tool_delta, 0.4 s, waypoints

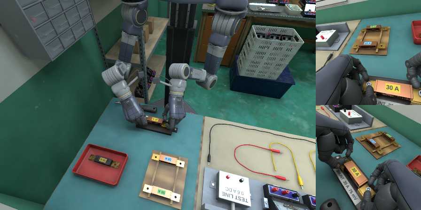R -62 595 417, 36 93 11, 29 0 -96, 4, tips 18 33 106, 18 61 108, 7 44 72, -9 41 63, -21 40 57. L 32 594 390, -36 93 -11, -29 0 96, 4, tips 18 -33 106, 19 -61 108, 7 -44 71, -10 -40 63, -22 -39 56. Base. Camera 633, 0 77 64, 100 0 0

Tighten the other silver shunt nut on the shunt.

R500500500500500500496t500504500i500495500m499500501r499500503l500499503 L501500501500500500496t500495500i500505500m500500503r500500503l500500504 B500500500
